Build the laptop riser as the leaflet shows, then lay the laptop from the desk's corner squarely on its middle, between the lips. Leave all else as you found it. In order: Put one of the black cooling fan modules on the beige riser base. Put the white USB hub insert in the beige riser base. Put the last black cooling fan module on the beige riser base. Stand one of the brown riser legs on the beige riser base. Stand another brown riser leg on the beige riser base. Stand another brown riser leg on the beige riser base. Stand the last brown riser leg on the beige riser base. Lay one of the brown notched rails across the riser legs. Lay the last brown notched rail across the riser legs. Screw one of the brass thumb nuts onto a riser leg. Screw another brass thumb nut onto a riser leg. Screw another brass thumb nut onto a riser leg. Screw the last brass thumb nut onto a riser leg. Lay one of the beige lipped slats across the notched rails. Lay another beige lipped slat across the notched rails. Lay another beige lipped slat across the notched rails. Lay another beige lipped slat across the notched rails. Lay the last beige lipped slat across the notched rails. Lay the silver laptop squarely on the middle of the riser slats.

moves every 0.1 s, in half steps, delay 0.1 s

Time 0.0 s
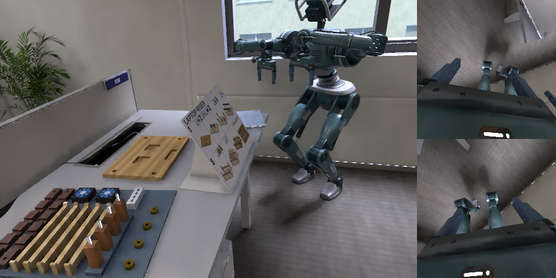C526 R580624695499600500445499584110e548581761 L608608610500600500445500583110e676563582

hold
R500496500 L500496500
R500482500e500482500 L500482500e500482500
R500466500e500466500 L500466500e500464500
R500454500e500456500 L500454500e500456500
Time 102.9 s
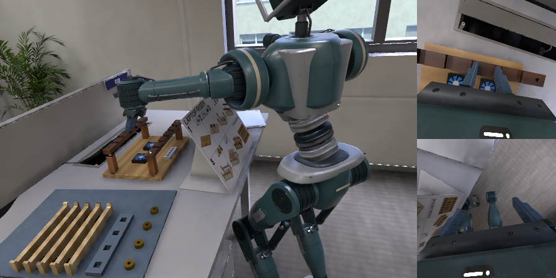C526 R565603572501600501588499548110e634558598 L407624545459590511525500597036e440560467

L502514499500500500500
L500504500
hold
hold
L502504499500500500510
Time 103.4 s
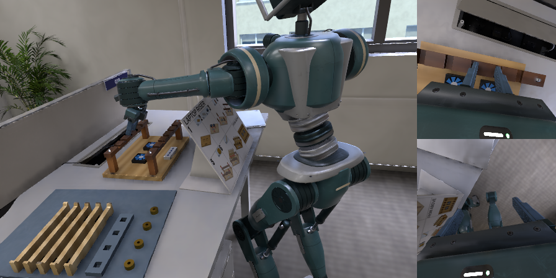C526 R565603572500600501588499548110e634559598 L407627545458590511525499597036e440560467

L502504499500500500505
hold
hold
L498494501
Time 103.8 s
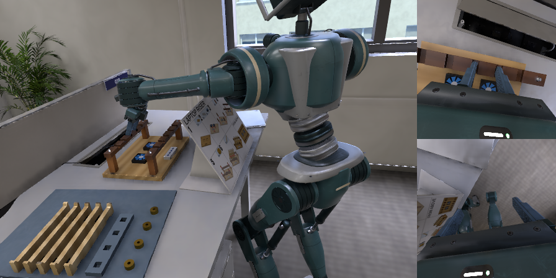C526 R565603572500600501588499548110e634558598 L407627545458590511525500597041e440561467

L498478501
L498458501
L500442500
L500442500
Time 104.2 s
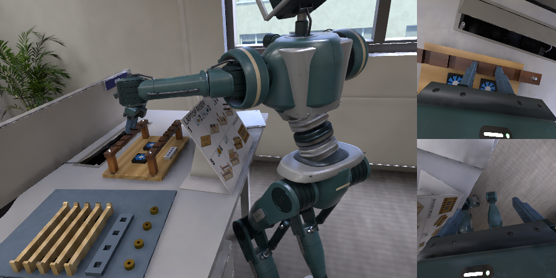C526 R565603572500600501588499548110e634558598 L407621545458590511525500597041e440559466

L502456499
L500474500
L500490500
hold
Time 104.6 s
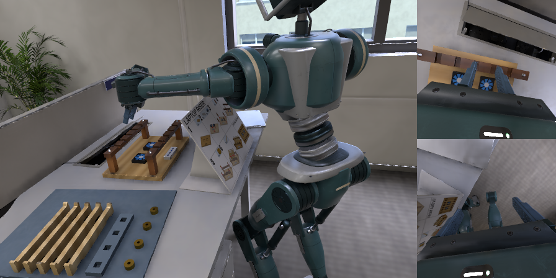C526 R565603572500600501588499548110e634558598 L407613545458590511525499597041e440557465

hold
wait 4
B501498501
B504492504
B507485509
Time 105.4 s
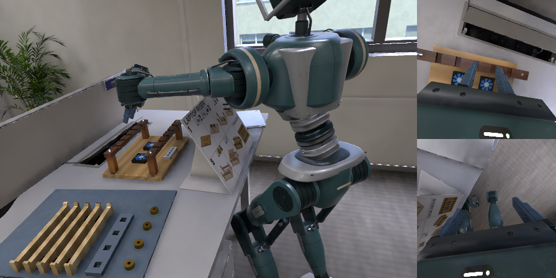C526 R565603573501600501588499548110e634558600 L407613545458590511524499597041e441557466

B511478514
B513473517
B515470518
B515469518
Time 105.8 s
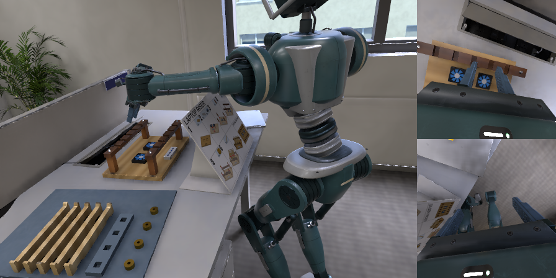C526 R568603583500600501585499552110e636558613 L412613547458590509520499598041e449557469

B514472517
B511477514
B508483510
B504490506
